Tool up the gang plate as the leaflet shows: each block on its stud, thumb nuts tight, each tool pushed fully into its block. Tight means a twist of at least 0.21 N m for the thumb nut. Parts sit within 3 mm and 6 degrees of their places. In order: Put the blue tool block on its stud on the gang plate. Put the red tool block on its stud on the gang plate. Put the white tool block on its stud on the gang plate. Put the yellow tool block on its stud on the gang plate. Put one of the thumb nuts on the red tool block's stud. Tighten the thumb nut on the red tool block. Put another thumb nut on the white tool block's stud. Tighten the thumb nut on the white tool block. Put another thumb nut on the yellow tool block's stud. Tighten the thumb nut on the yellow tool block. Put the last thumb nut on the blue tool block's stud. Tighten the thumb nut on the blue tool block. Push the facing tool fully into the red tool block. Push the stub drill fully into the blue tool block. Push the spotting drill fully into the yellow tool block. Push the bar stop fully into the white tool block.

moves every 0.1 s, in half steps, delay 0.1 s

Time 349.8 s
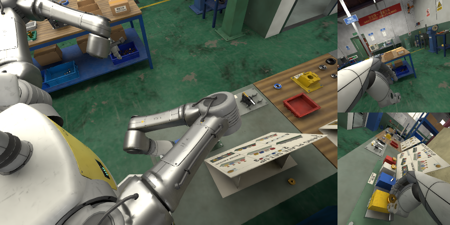C557 R481693319500600500600500500021t515532634i525569635m507569635r489545561e527601315 L423629430514593535548524416033t515474634i526425635m507425635r489457571e352557409

R502498499500612500500t502518495
R501498497500612500500t502518495
R501500497501612502500t502518495
R501500497501612502500t502518495
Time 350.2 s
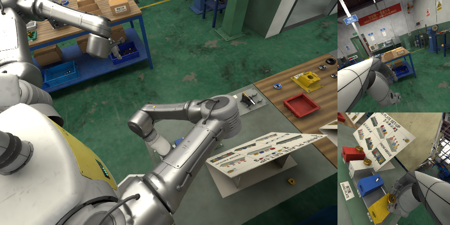C557 R481693319501600501569500427021t515532634i525570635m507569635r489547560e530605311 L423629430514593535548524416033t515474634i526425635m507425635r489457571e352558409

R501498497501612502500t501517495
R501500497501612502500t501517495
R500500496501612502500t501517495
R500498496501612502500t501517495
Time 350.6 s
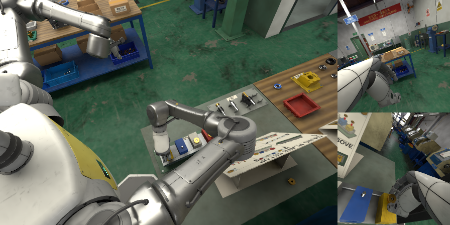C557 R481693319501600501494501400021t515532634i525570635m507569635r489547560e540614298 L423629430514593535548524416033t515474634i526425635m507425635r489457571e352558409

R500498496501612502500t501517495
R500500496501612502500t501517495
R500500496501612502500t501517495
R500498496502604504500t501517495
